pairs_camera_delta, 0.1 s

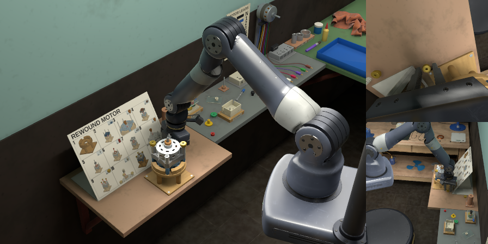R -33 115 1749, -7 82 57, 56 51 -66, 30. Base. Camera 1189, -1 -79 -62

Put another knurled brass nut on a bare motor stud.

position x=-1 y=+0 z=+0 grip=-14 | base forward=+0 left=+0 turn_left=+0.0
